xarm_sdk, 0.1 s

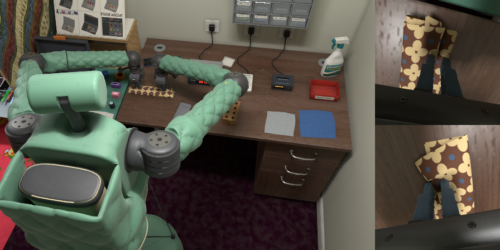R 803 -35 189, 0 0 -100, -100 0 0, 12. L 804 116 190, 0 0 -100, 100 0 0, 12. Base. Camera -483 -491 1673, 57 15 -81, 19 -98 -5
right.set_servo_cartesian([803.2, -35.1, 188.5, -179.8, 0.0, -89.8])
right.set_gripper_position(95)
left.set_servo_cartesian([803.8, 115.8, 190.0, 179.9, -0.2, 90.2])
left.set_gripper_position(90)
base.move(0.0, 0.0, 0.0)

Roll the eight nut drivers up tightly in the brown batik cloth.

right.set_servo_cartesian([807.1, -35.9, 188.0, -179.7, 0.0, -89.8])
left.set_servo_cartesian([808.4, 115.6, 189.4, 179.8, -0.2, 90.2])
